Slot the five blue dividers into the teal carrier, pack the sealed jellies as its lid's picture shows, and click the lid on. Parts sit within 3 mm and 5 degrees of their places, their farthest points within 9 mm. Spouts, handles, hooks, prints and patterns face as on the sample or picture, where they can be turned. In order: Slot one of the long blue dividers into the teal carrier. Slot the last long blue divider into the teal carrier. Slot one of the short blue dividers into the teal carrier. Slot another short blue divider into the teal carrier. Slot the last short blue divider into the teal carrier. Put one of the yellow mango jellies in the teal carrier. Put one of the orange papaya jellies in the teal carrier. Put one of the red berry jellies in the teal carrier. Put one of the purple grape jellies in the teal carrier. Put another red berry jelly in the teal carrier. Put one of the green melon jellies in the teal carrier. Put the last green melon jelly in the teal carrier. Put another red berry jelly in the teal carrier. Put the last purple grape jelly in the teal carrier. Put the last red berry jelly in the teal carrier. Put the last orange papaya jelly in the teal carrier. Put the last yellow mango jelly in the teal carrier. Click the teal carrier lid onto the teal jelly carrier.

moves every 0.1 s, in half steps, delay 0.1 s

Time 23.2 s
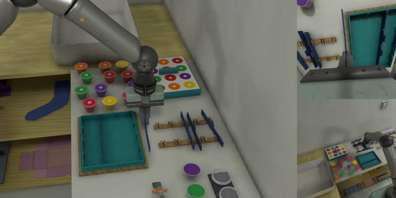C537 R489695476501600500401501485002e417581475

R409522490499496502500
R434528492500498500500
R468526495
R492520498
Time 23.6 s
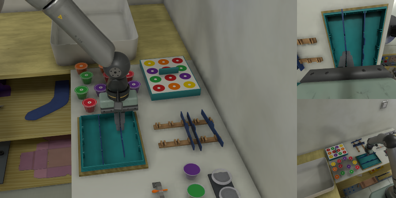C537 R475700474501600500401501483002e412576475

R500512500499500502500
hold
R500502500
R500502500
